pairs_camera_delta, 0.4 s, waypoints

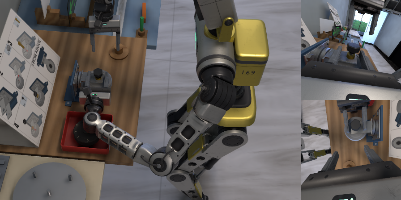R -166 -195 1864, 0 83 56, -100 3 -6, 79. L -195 -92 1867, 4 -82 57, 100 4 0, 54. Base. Camera 1576, 3 -58 -82

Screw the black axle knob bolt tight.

R: position x=-17 y=+45 z=-47 rotation rx=+12.0 ry=-34.1 rz=-37.5 grip=-16 | L: position x=-2 y=+37 z=-46 rotation rx=+0.0 ry=+0.0 rz=+0.1 | base forward=+0 left=+0 turn_left=+0.0
